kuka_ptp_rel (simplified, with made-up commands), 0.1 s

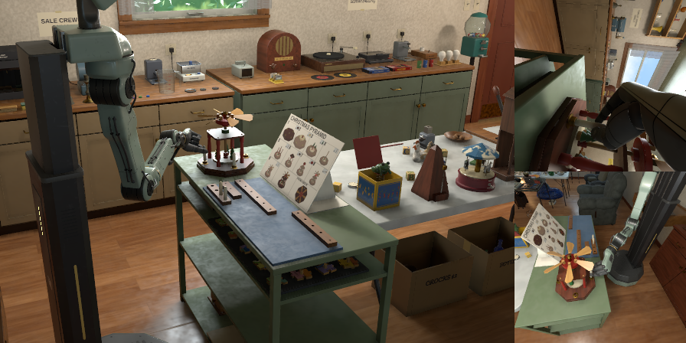R joints -47 12 95 -14 -38 -51, 595 456 899, 86 -2 -51, 10 99 12, 0, tips 20 41 148, 22 67 150, 8 54 76, -14 52 67. Torso joints 625. Base. Camera -416 -1707 1772, 47 79 -38, 86 -51 1

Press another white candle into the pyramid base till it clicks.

GRIP(0.0)
